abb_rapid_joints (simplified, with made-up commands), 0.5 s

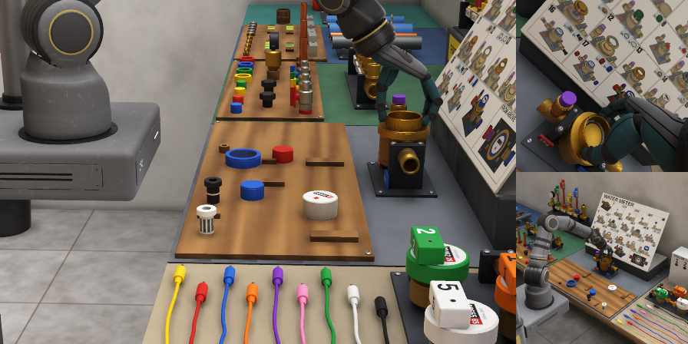R joints -29 30 -37 102 43 22 -30, 571 -4 923, -3 1 -100, 100 -7 -3, 48, tips 13 9 104, 21 70 105, 6 70 105. Torso joints 531. Base. Camera 388 -1262 1264, -3 95 -32, 100 3 0
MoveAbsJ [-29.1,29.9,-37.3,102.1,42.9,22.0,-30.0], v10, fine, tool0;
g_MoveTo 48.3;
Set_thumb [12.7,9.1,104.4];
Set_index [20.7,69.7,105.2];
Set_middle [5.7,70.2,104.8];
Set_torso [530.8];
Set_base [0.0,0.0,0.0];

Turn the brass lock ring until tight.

MoveAbsJ [-52.9,69.8,-78.1,77.6,34.6,64.5,64.7], v400, fine, tool0;
g_MoveTo 33.3;
Set_thumb [13.9,22.4,103.4];
Set_index [19.3,58.9,104.4];
Set_middle [5.3,58.2,103.0];
Set_base [-0.2,0.0,0.0];
